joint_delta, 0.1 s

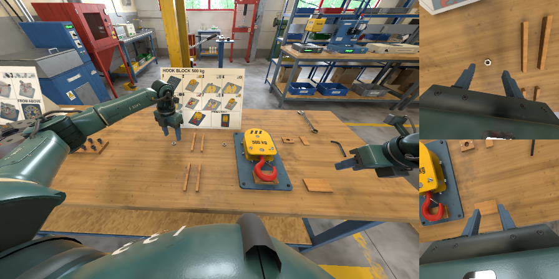R joints 65 75 -61 119 -105 77 31, 457 -320 993, 39 8 -92, 21 -98 0, 40. L joints 70 47 -69 82 -105 95 19, 526 302 920, -1 2 -100, -24 -97 -1, 60. Torso joints 405. Base. Head 14 43. Camera 109 21 1338, 71 18 -68, 25 -97 0

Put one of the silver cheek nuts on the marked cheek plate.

R501500500500500502499500 L486502495497493483495500 B500500500
